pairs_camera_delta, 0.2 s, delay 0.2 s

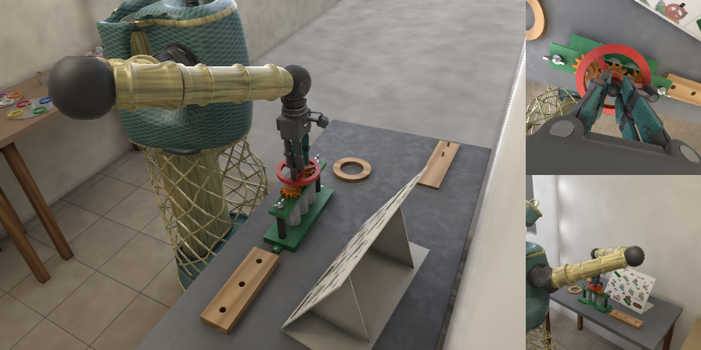R 96 -41 1139, 10 80 59, -50 55 -67, 18. Base. Camera 862, -10 -80 -59

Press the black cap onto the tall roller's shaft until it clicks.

position x=+1 y=+2 z=+2 rotation rx=+0.1 ry=+0.4 rz=+0.3 grip=-18
